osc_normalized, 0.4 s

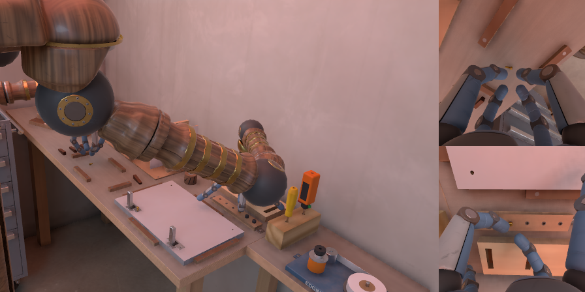R 737 -65 42, 0 0 -100, 69 72 0, 19, tips 0 -20 163, 144 0 160, 0 19 163, -143 0 160. L 467 541 74, 0 0 -100, -8 -100 0, 30, tips 0 25 179, 25 0 179, 0 -24 179, -25 0 179. Base. Camera -194 -890 822, 63 66 -41, 75 -66 10

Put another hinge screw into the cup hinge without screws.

[-0.001, 0.002, -0.033, 0.003, 0.003, -0.008, 0.80, 0.000, 0.000, 0.000, 0.000, 0.000, 0.000, 0.000, 0.000, 0.000, 0.000, 0.000, 0.000, -0.002, 0.000, 0.017, 0.003, -0.007, 0.582, 0.70, 0.000, 0.000, 0.000, 0.000, 0.000, 0.000, 0.000, 0.000, 0.000, 0.000, 0.000, 0.000, 0.000, 0.000, 0.000]
